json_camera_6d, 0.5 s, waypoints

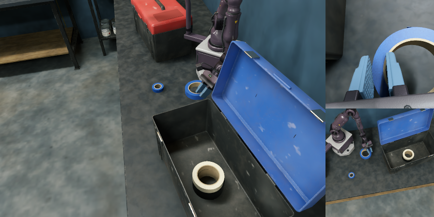R 176 -69 1141, -56 77 31, -46 -60 66, 21. Camera 889, -8 -71 -70
{"arm": {"position": [0.176, -0.069, 1.141], "rotation": [-0.692, -0.223, -0.686, -0.459, -0.599, 0.657], "gripper": 0.021}}

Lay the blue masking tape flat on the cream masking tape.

{"arm": {"position": [0.098, -0.076, 0.966], "rotation": [-0.430, -0.040, -0.902, -0.849, -0.321, 0.419], "gripper": 0.000}}
